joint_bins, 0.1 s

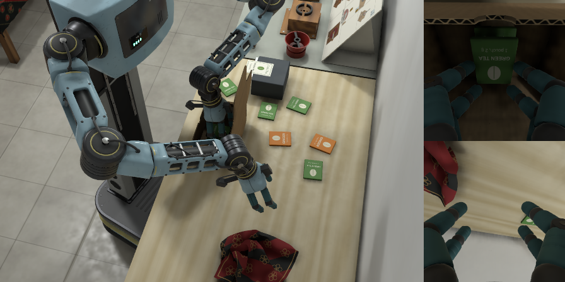R joints 79 38 -100 87 76 -51 -74, 570 -127 130, 29 23 -93, -62 79 0, 68, tips 19 -42 131, 19 42 131, -19 42 131, -19 -42 131. L joints 68 22 -110 115 47 -82 31, 331 41 62, 21 8 -97, -31 95 1, 47, tips 18 31 131, 19 -32 131, -19 -25 130, -19 25 130. Torso joints 771. Base. Camera 865 -760 1311, -35 48 -80, 84 55 -4

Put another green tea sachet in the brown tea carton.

128 128 128 128 128 128 128 156 128 128 128 128 128 128 128 128 128 128 128 128 128 127 126 126 127 130 129 75 128 128 128 128 128 128 128 128 128 128 128 128 128 128 128 128
